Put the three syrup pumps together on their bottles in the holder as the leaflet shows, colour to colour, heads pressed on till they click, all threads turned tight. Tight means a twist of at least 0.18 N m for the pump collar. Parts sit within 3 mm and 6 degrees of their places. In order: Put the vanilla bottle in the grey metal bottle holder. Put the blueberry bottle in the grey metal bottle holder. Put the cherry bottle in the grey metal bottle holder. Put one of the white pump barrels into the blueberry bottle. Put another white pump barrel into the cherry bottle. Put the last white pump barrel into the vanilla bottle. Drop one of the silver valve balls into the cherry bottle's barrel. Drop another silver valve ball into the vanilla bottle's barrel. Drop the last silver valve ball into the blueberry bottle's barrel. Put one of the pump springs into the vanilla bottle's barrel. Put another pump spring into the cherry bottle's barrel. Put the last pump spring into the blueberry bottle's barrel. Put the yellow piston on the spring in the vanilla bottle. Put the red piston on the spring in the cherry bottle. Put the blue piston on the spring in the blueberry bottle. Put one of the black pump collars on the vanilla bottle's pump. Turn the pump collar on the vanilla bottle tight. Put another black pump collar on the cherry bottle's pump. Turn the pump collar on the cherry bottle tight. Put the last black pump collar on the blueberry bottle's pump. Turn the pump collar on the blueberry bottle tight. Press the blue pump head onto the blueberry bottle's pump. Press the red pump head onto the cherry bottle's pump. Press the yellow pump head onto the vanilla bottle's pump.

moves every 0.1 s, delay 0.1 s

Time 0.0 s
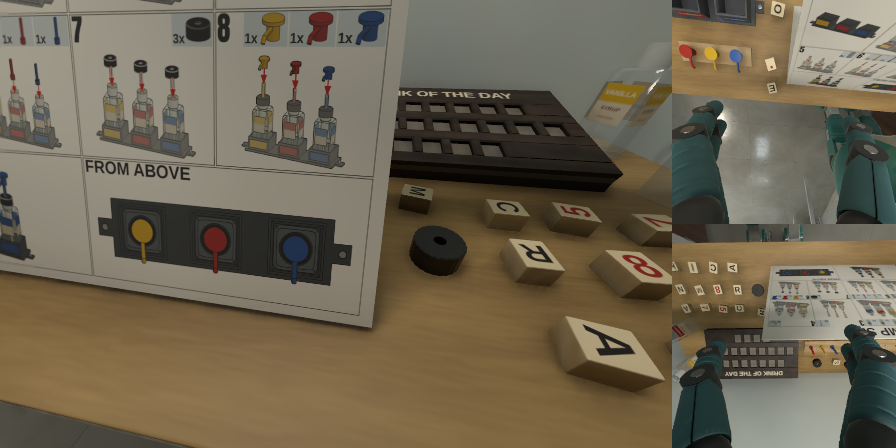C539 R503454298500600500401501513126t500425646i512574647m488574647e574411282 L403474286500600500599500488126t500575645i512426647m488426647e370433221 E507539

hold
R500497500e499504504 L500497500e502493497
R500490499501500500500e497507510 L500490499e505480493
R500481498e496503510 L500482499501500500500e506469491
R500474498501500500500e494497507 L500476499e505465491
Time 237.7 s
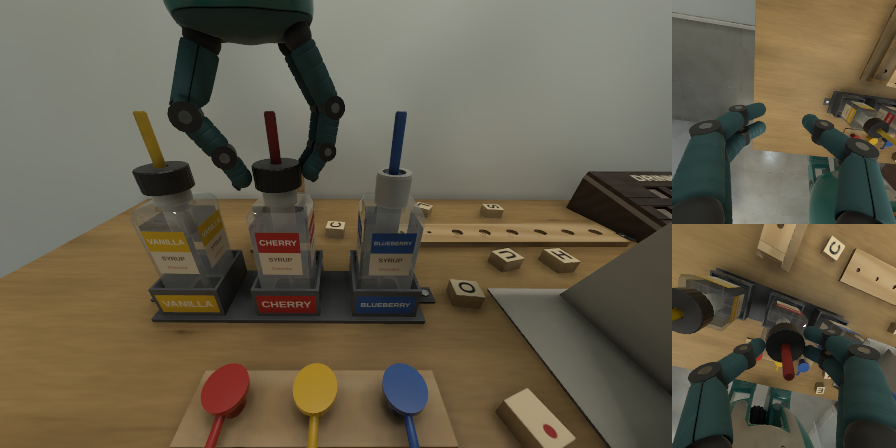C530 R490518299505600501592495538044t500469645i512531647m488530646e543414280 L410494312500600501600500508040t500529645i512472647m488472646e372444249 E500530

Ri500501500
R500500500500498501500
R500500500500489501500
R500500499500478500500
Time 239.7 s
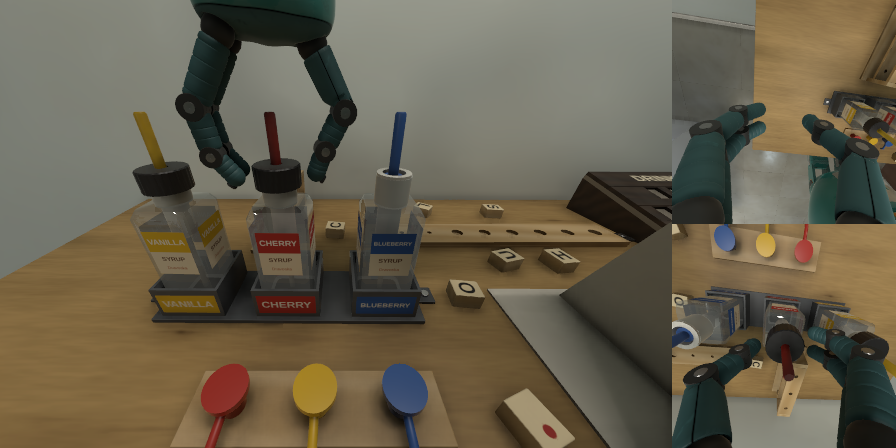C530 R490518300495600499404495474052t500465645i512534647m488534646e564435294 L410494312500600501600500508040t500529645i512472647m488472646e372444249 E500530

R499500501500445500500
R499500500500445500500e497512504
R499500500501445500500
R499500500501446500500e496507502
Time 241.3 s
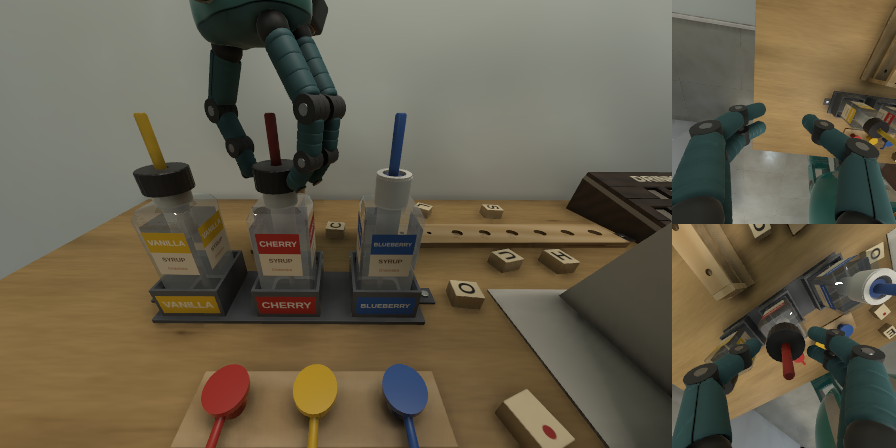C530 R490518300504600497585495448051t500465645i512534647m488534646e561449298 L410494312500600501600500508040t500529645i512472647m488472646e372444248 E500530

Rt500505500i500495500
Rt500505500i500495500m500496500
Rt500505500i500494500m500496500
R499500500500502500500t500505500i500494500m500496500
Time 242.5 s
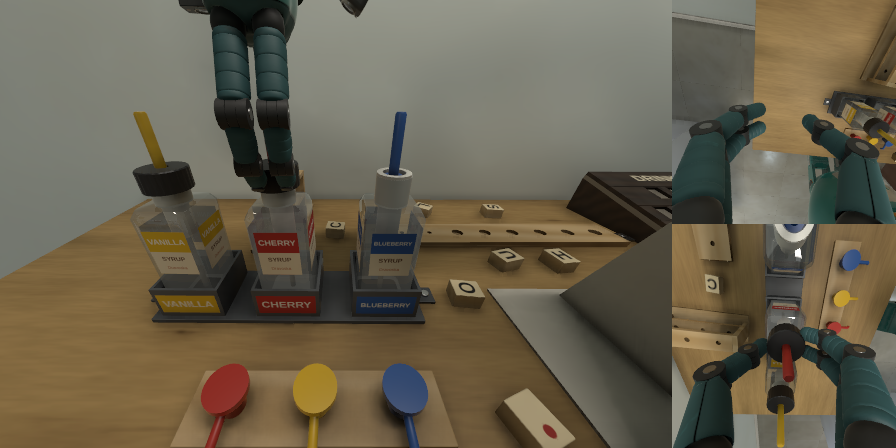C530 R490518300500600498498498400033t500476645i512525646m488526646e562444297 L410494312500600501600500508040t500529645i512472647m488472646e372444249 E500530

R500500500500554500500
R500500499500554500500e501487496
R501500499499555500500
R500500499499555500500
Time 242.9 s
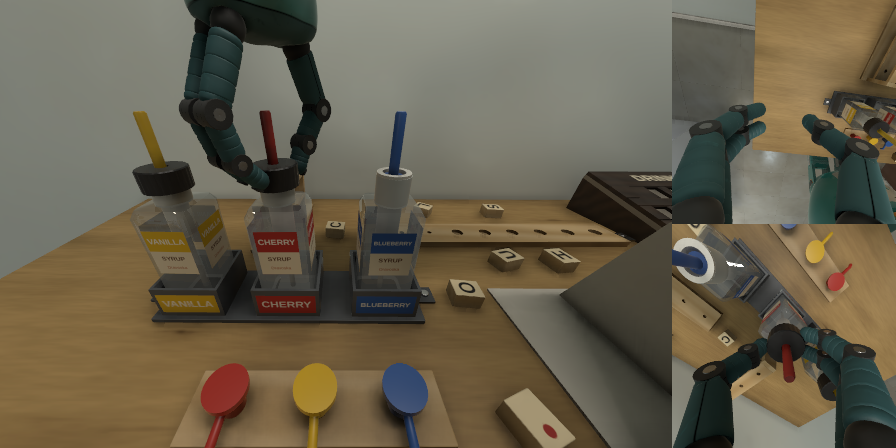C530 R490518300498600498425498433033t500476645i512525646m488526646e563439296 L410494312500600500600500508040t500529645i512472647m488472646e372443249 E500530

R500500500500555501500e498487496
R500500499500555501500
R499500499499555501500e494486494
R499501499499555500500
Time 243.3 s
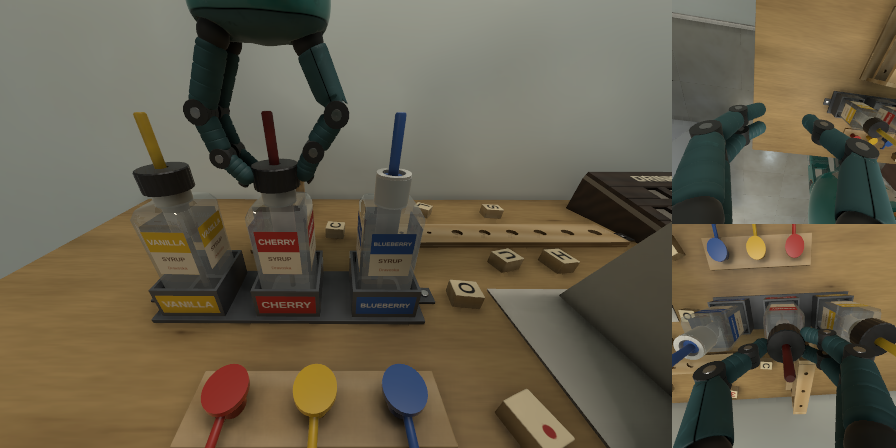C530 R490518300497600500401497511033t500476645i512525646m488526646e562434294 L410494312500600501600500508040t500529645i512472647m488472646e372444249 E500530

R499500500500554500500
R499500499500555501500e492486493
R499501500500555501500
R500500500500555500500e490486492
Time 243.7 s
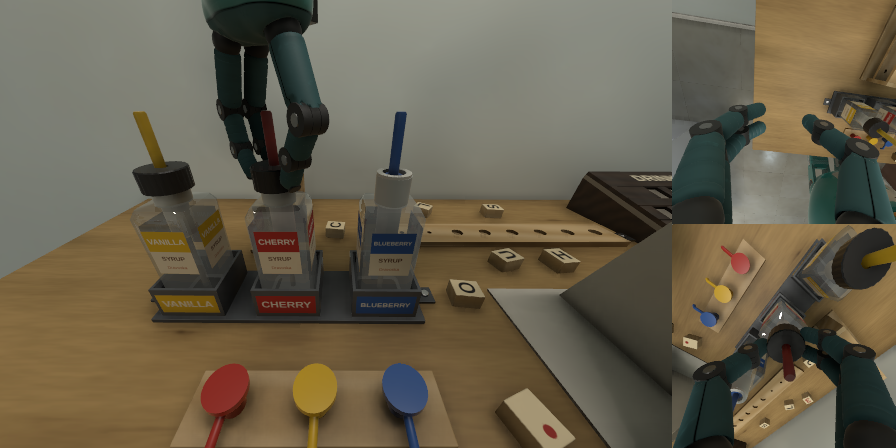C530 R490518299498600502441497581033t500476645i512525647m488526646e558428291 L410494312500600501600500508040t500529645i512472647m488472646e372444249 E500530

R500500500499554500500e488484490
R499501500500555501500
R499500500500555500500
R499501500500554500500e486488490
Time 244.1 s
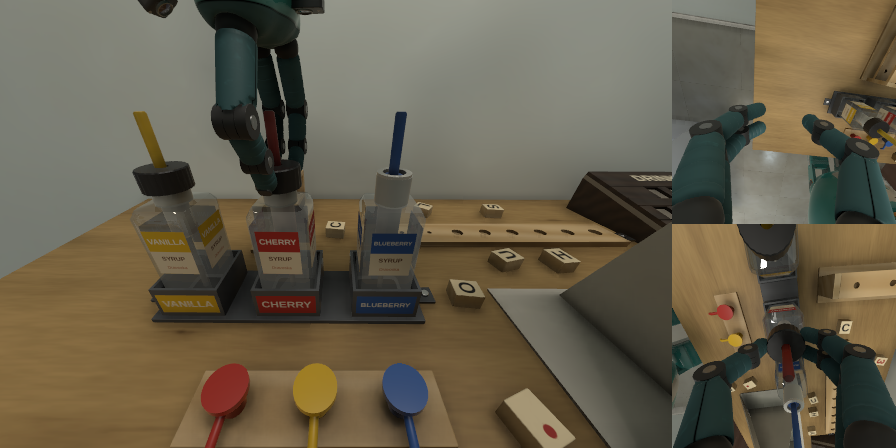C530 R490518299500600503520497598033t500476645i512525646m488526646e553421287 L410494312500600501600500508040t500529645i512472647m488472646e372444249 E500530

R499501501500554500500
R499500500500551500500e486488489
R499500500500541500500
R499501500500529500500
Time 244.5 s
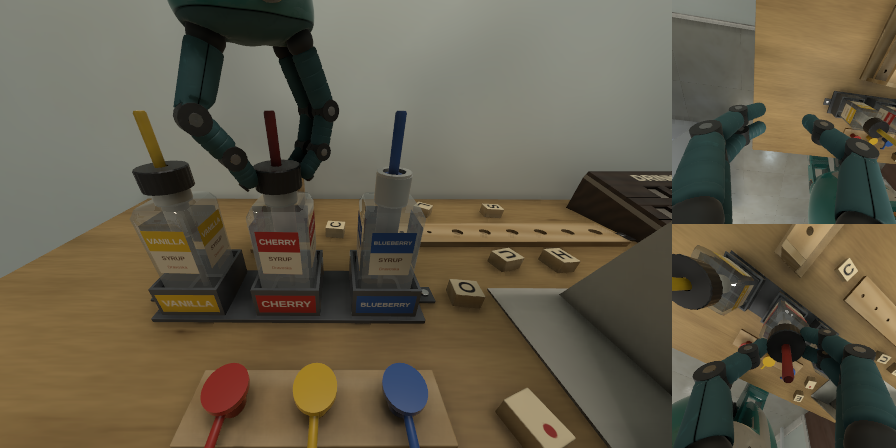C530 R490518300502600502583497555033t500476645i512525646m488526646e547416283 L410493312500600501600500508040t500529645i512472647m488472646e372444249 E500530

R500501500500516500500
hold
hold
Rt500516495i500486496m500487497
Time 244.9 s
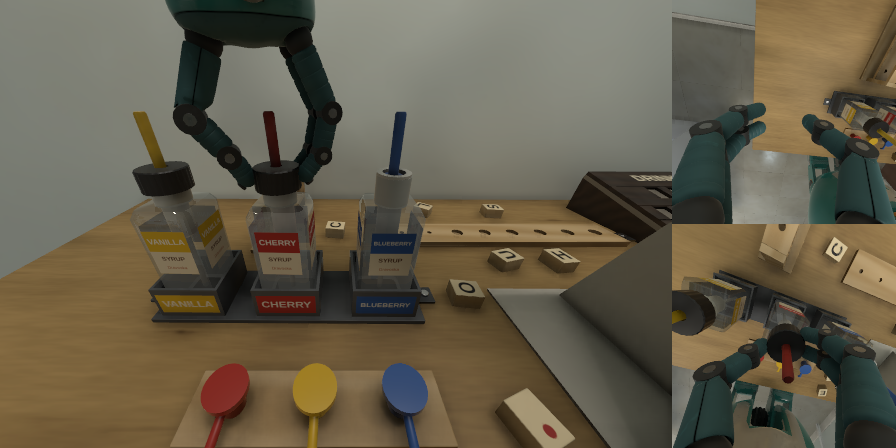C530 R489518300503600502593497538033t500476645i512525646m488526646e545415281 L410494312500600501600500508040t500529645i512472647m488472646e372444249 E500530

Rt500505499i500495499m500496499
Rt500499500i500501500m500501500
Rt500498500i500502500m500502500
Rt500497500i500503500m500503500
Rt500496500i500504500m500504500
Rt500492500i500507500m500508500
Rm500506500
Ri500503500m500503500
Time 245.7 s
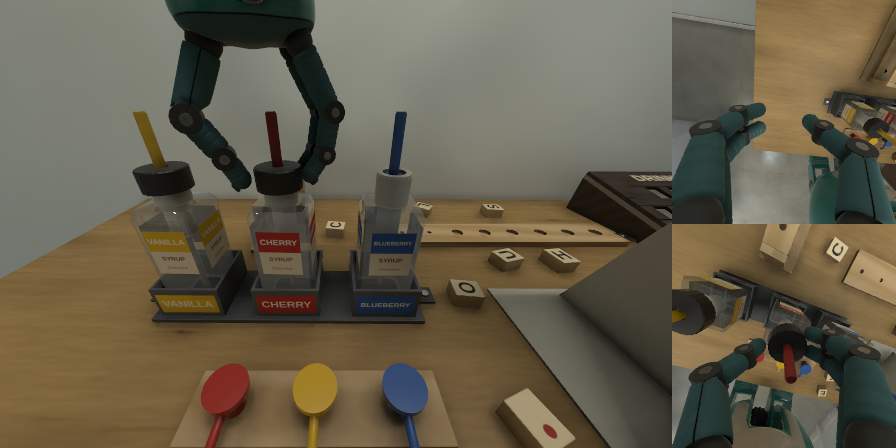C530 R489519300503600502593497538044t500470645i512531647m488531646e545415281 L410494312500600501600500508040t500529645i512472647m488472646e372444249 E500530

Ri500501500
R500500500500498500500
R500500500500490500500
R500500500500479500500e506503504
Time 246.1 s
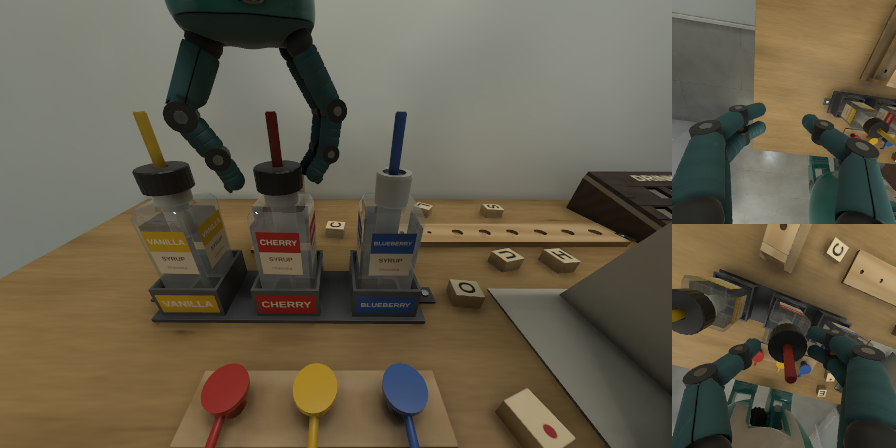C530 R489519300503600502592497539052t500465645i512534647m488534646e545415281 L410494312500600501600500508040t500529645i512472647m488472646e372444249 E500530

R501500500500466500500
R501499500500456500500e512509509
R501500500500451500500
R500500500500450500500e513512510
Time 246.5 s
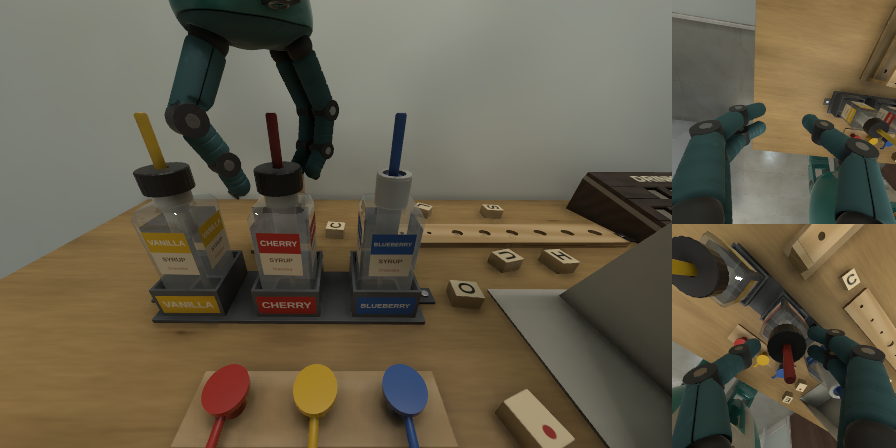C530 R490519299502600502563497577052t500465645i512534647m488534646e549418284 L410494312500600501600500508040t500529645i512472647m488472646e372444248 E500530

R500500500500449500500
R501500500500449500500e513511508
R501500500500449500500
R501500500500449500500
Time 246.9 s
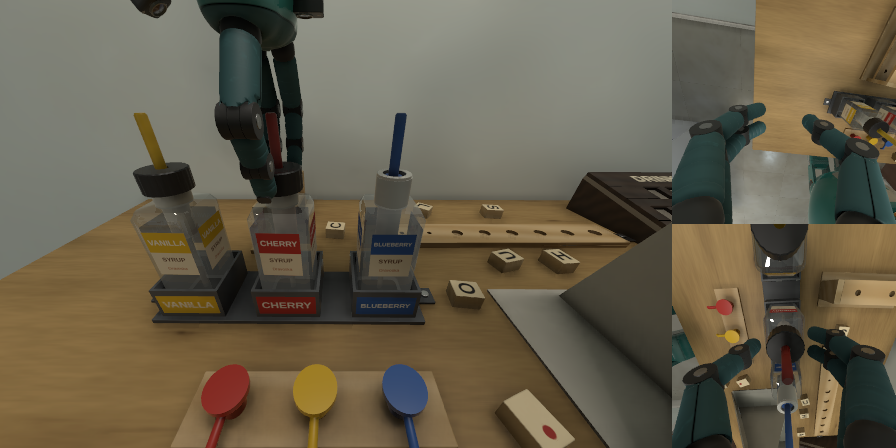C530 R490519299500600503491497600052t500465645i512534647m488534646e555423288 L410494312500600501600500508040t500529645i512472647m488472646e372444249 E500530

R501500500500449500500e510512507
R501500501500449500500
R500499501500449500500
R500500501500449500500e507513506
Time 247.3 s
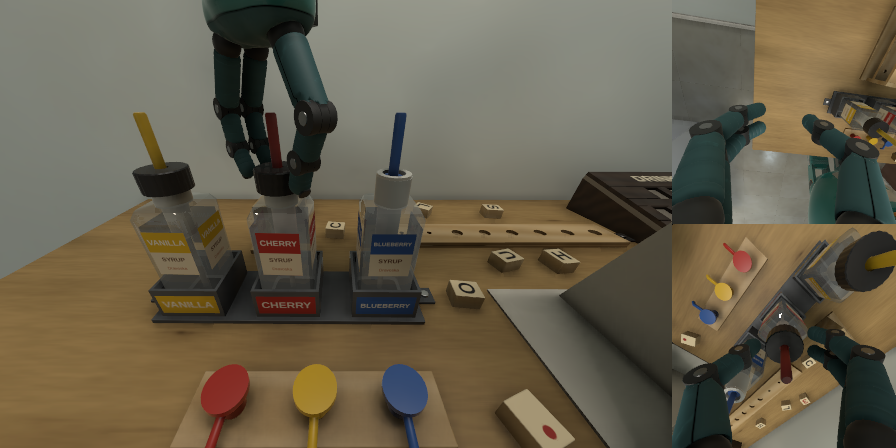C530 R490519299498600502424497565052t500465645i512534647m488534646e559429292 L410494312500600501600500508040t500529645i512472647m488472646e372444248 E500530

R500500501501449500500
R500500501501449500500
R500500500500449500500e503513505
R500500501500449500500
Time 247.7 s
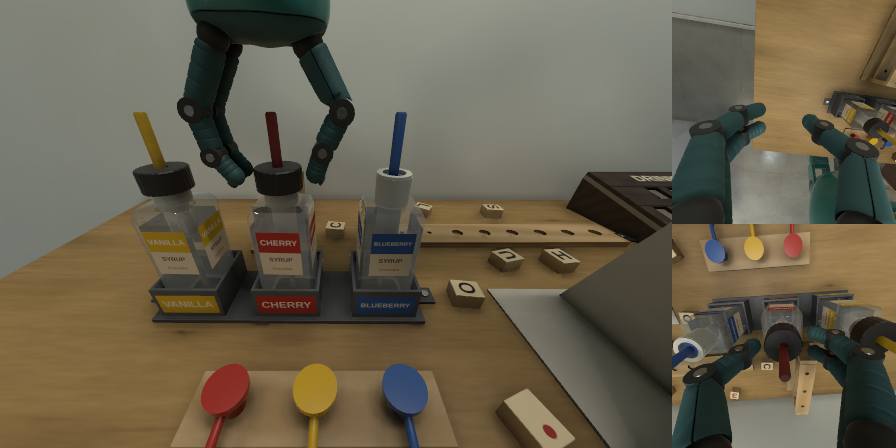C530 R490518300497600500400497493052t500465645i512534647m488534646e562436295 L410494312500600501600500508040t500529645i512472647m488472646e372444249 E500530

R499500501500449500500e500508503
R499500500500449500500
R499500500501450500500
R500501500501453500500e501510503
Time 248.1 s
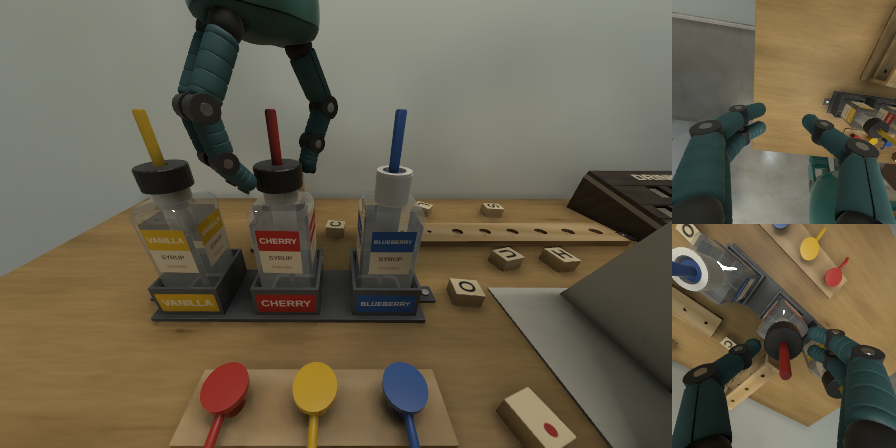C530 R490518300498600497434497425052t500465645i512534647m488534646e563440296 L410493312500600501600500508040t500529645i512472647m488472646e372444249 E500530

R500500500500461500500
R499500500500472500500
R500501500500485500500
hold
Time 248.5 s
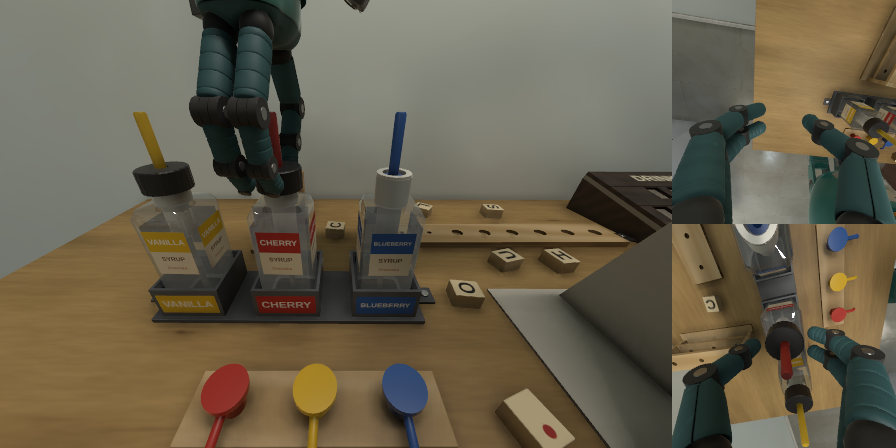C530 R490519300500600497487497401052t500465645i512534647m488534646e563444297 L410494312500600501600500508040t500529645i512472647m488472646e372444249 E500530

hold
hold
Rt500505500i500495500m500495500
R501500501
Ri500495500
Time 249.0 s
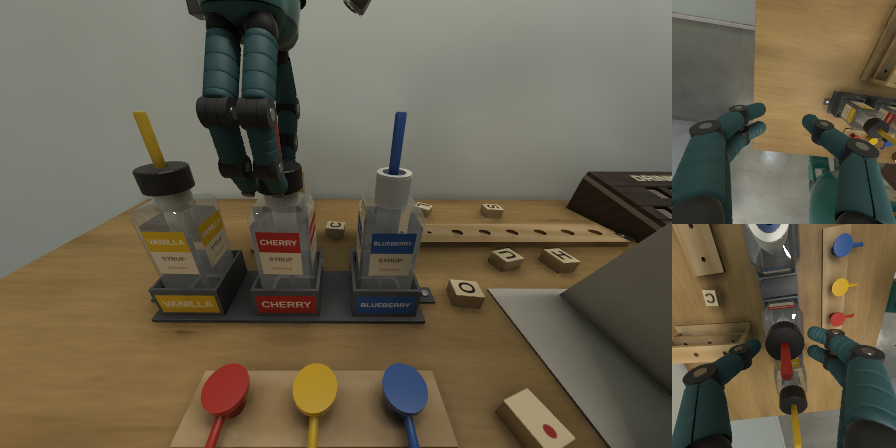C530 R490518300500600497491497400051t500466645i512533647m488534646e563444297 L410494312500600501600500508040t500529645i512472647m488472646e372444249 E500530

Rt500505500i500495500m500495500
Rt500504500i500495500m500495500
R500500500500502500500t500504500i500495500e499496499
R500500500500510500500t500504500i500498500m500496500e499493498
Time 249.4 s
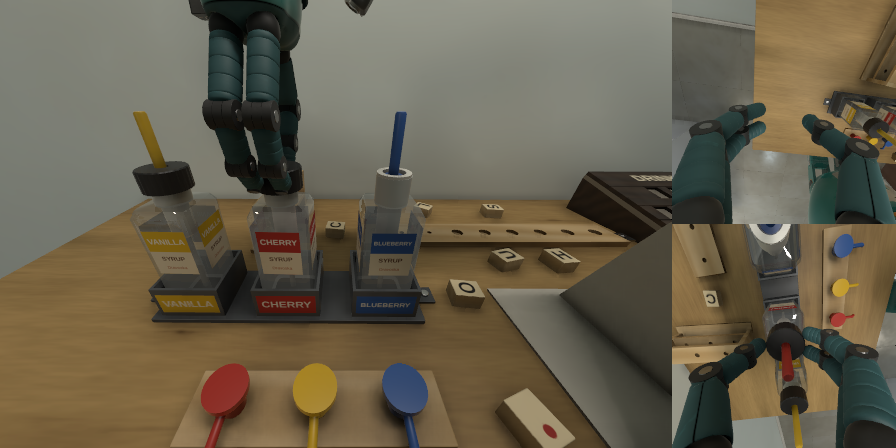C530 R490518300500600497491497400038t500472645i512527647m488528646e563444297 L410494312500600501600500508040t500529645i512472647m488472646e372444249 E500530

R500500500500520500500t500499500i500500499m500495500
R501500500500532500500t500504499i500496499m500497499
R501501499499541500500t500513496i500489497m500491498
R501500499499545500500t500517495i500487497m500490497e500490497
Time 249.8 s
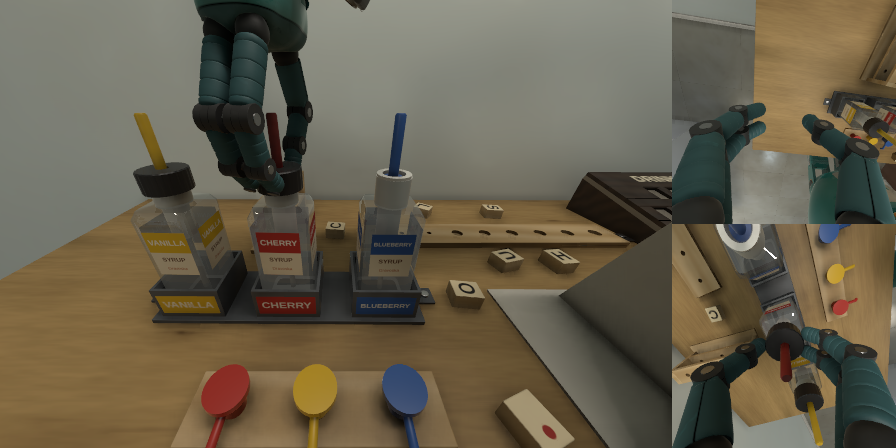C530 R490519300499600498462497408037t500472645i512526646m488525647e563442297 L410494312500600501600500508040t500529645i512472647m488472646e372444249 E500530

R501500500500547500500
R500500500500548500500m500489497
R500500499500548500500i500487497e497489496
R500500499499548500500
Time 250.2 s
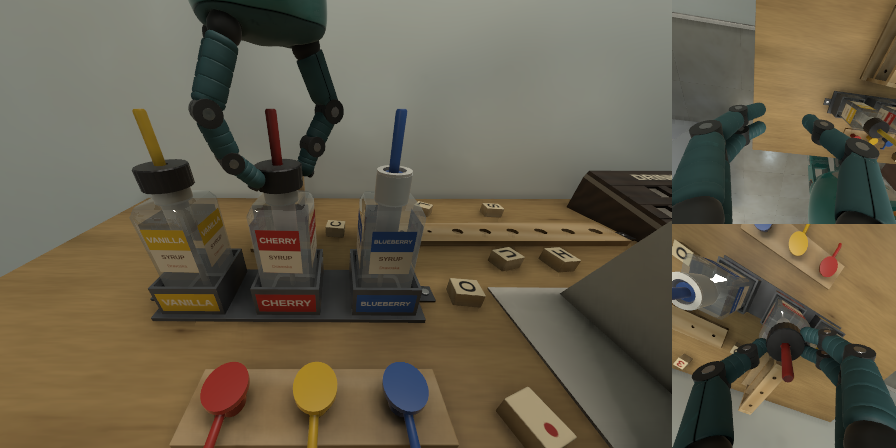C530 R491518300498600499411497454034t500474645i512525646m488525646e563438296 L410493312500600501600500508040t500529645i512472647m488472646e372444249 E500530

R500500499499548500500
R500501500500548500500e495488495
R499500499500548500500 Le500501500
R499500499500547500500e492487494
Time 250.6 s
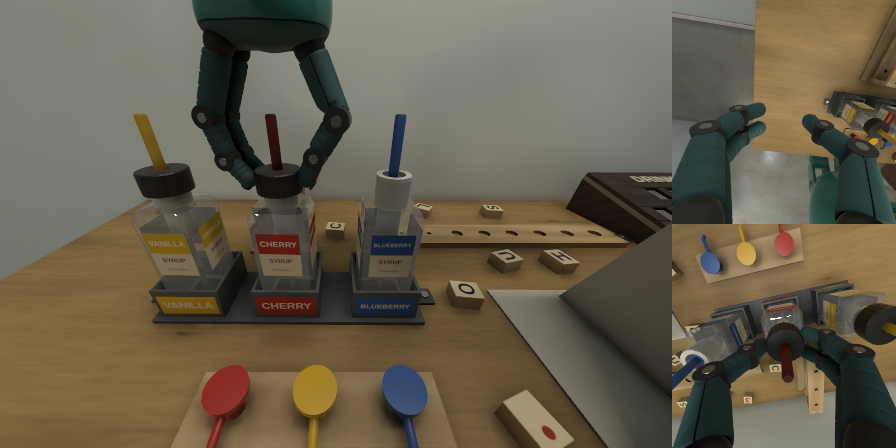C530 R491519300497600501403497525034t500474645i512525647m488525646e562434293 L410494312500600501600500508040t500529645i512472647m488472646e372444248 E500530

R500502499499545500500
R500500500500536500500t500516495m500488497
R500500500500526500500t500517494i500486496m500487496
R499500500500514500500t500519493i500484495m500486495e496494497
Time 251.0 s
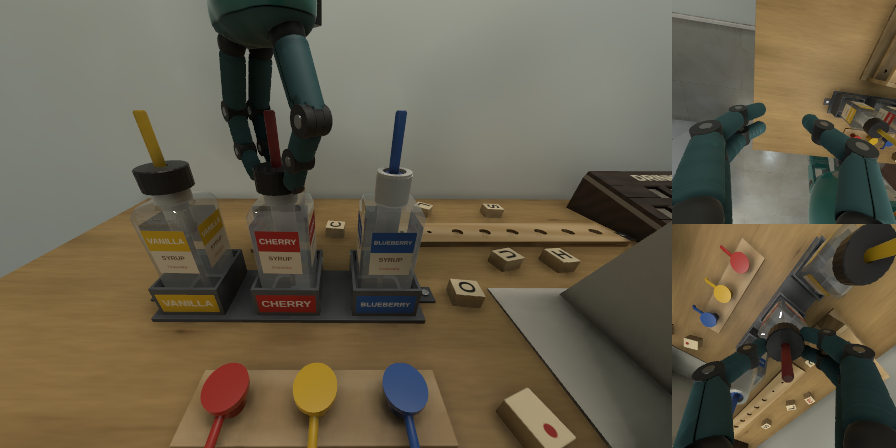C530 R491519300498600502438497578033t500474645i512525647m488525646e559429292 L410493312500600501600500508040t500529645i512472647m488472646e372444249 E500530

R499500500500505500500t500521492i500483495m500484495
hold
hold
Rt500516495i500487497m500488497
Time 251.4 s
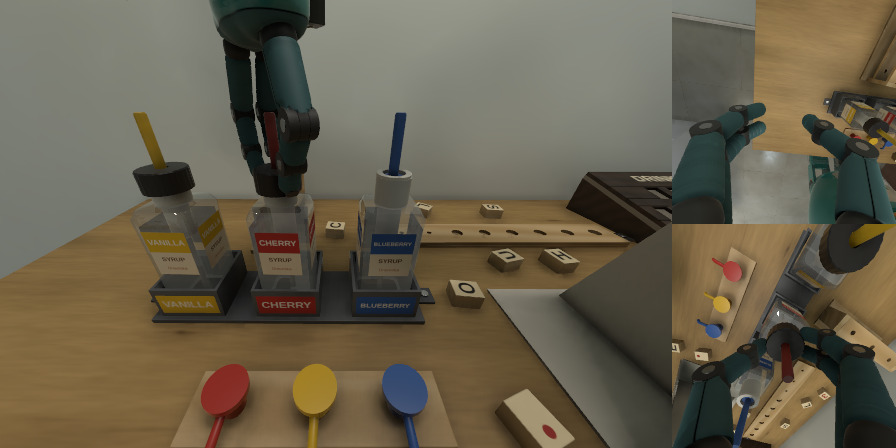C530 R490519300499600502447497585033t500475645i512525647m488525646e558427291 L410494312500600501600500508040t500529645i512472647m488472646e372444249 E500530

Rt500505499i500496499m500496499
Rt500499500i500501500m500501500
Rt500498500i500502500m500502500
Rt500497500i500503500m500503500
Rt500497500i500504500m500504500
